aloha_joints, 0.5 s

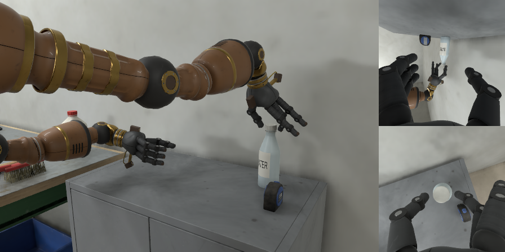R joints 70 9 33 0 -76 97, 856 -371 202, 45 -12 -88, -26 -97 0, 52, tips 0 -36 145, 23 99 133, 0 34 147, -23 99 133. L joints 36 -9 55 -111 65 7, 723 -71 106, 35 -91 -21, 93 36 0, 96, tips 0 58 145, 23 -56 146, 0 -56 146, -23 -56 146. Torso joints 838. Camera -28 -672 406, 81 55 -22, 56 -83 -1
[0.621, -0.163, 0.959, -1.943, 1.126, 0.118, 0.76, 0.000, 0.058, 0.145, 0.023, -0.056, 0.146, 0.000, -0.056, 0.146, -0.023, -0.056, 0.146, 1.222, 0.161, 0.578, -0.004, -1.319, 1.692, 0.41, 0.000, -0.036, 0.145, 0.023, 0.099, 0.133, 0.000, 0.034, 0.147, -0.023, 0.099, 0.133, 0.838]

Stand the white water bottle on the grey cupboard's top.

[0.621, -0.163, 0.959, -1.944, 1.126, 0.119, 0.77, 0.000, 0.058, 0.145, 0.023, -0.056, 0.146, 0.000, -0.056, 0.146, -0.023, -0.056, 0.146, 1.236, 0.160, 0.548, -0.007, -1.303, 1.692, 0.27, 0.000, -0.028, 0.145, 0.023, 0.102, 0.129, 0.000, 0.023, 0.147, -0.023, 0.102, 0.129, 0.838]
